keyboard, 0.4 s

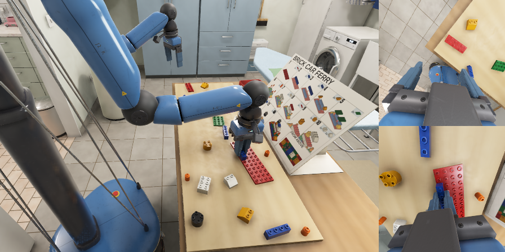R 190 495 506, 0 100 0, 97 0 25, 14. L -70 372 1027, 9 99 5, 57 -1 -82, 94. Base. Camera 531, 1 61 79, 100 -2 0

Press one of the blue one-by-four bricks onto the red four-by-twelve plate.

R> z17
